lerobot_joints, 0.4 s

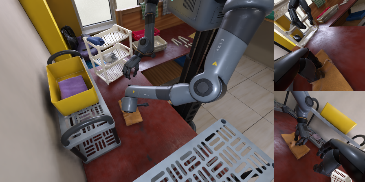R joints -4 55 -69 108 -50 -35 98, 334 -113 137, 18 12 -98, 92 34 21, 28, tips 17 24 123, 26 69 125, 6 69 124, -15 69 121. L joints 24 30 -66 75 80 -38 -68, 404 53 22, 0 -2 -100, 4 100 -2, 6, tips 16 -30 125, 24 -52 125, 6 -53 125, -13 -48 121. Torso joints 871. Base. Camera 500 534 743, -19 -63 -75, -94 33 -3
{"right_j1.pos": -3.8, "right_j2.pos": 55.4, "right_j3.pos": -68.8, "right_j4.pos": 108.2, "right_j5.pos": -49.7, "right_j6.pos": -34.6, "right_j7.pos": 97.9, "right_grip.pos": 29, "right_thumb_x.pos": 16.7, "right_thumb_y.pos": 24.4, "right_thumb_z.pos": 123.4, "right_index_x.pos": 25.5, "right_index_y.pos": 69.1, "right_index_z.pos": 124.5, "right_middle_x.pos": 5.6, "right_middle_y.pos": 69.2, "right_middle_z.pos": 124.4, "right_ring_x.pos": -14.6, "right_ring_y.pos": 69.1, "right_ring_z.pos": 121.1, "left_j1.pos": 24.1, "left_j2.pos": 29.9, "left_j3.pos": -65.6, "left_j4.pos": 74.9, "left_j5.pos": 79.6, "left_j6.pos": -38.3, "left_j7.pos": -67.7, "left_grip.pos": 6, "left_thumb_x.pos": 16.2, "left_thumb_y.pos": -29.5, "left_thumb_z.pos": 124.5, "left_index_x.pos": 23.9, "left_index_y.pos": -51.6, "left_index_z.pos": 125.3, "left_middle_x.pos": 5.6, "left_middle_y.pos": -52.8, "left_middle_z.pos": 125.2, "left_ring_x.pos": -12.7, "left_ring_y.pos": -48.1, "left_ring_z.pos": 120.9, "t1.pos": 870.5, "forward.pos": 0.0, "left.pos": 0.0, "turn_left.pos": 0.0}

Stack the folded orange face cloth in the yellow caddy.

{"right_j1.pos": -3.8, "right_j2.pos": 55.3, "right_j3.pos": -68.8, "right_j4.pos": 108.0, "right_j5.pos": -49.8, "right_j6.pos": -34.5, "right_j7.pos": 98.0, "right_grip.pos": 30, "right_thumb_x.pos": 16.7, "right_thumb_y.pos": 24.5, "right_thumb_z.pos": 123.4, "right_index_x.pos": 26.0, "right_index_y.pos": 69.5, "right_index_z.pos": 124.1, "right_middle_x.pos": 5.6, "right_middle_y.pos": 69.6, "right_middle_z.pos": 123.8, "right_ring_x.pos": -14.4, "right_ring_y.pos": 69.2, "right_ring_z.pos": 121.1, "left_j1.pos": 24.5, "left_j2.pos": 31.6, "left_j3.pos": -66.4, "left_j4.pos": 77.4, "left_j5.pos": 79.4, "left_j6.pos": -38.1, "left_j7.pos": -65.9, "left_grip.pos": 0, "left_thumb_x.pos": 19.3, "left_thumb_y.pos": -53.5, "left_thumb_z.pos": 116.6, "left_index_x.pos": 22.9, "left_index_y.pos": -38.4, "left_index_z.pos": 120.5, "left_middle_x.pos": 5.6, "left_middle_y.pos": -46.4, "left_middle_z.pos": 122.4, "left_ring_x.pos": -13.0, "left_ring_y.pos": -47.3, "left_ring_z.pos": 120.6, "t1.pos": 871.3, "forward.pos": 0.0, "left.pos": 0.0, "turn_left.pos": 0.0}
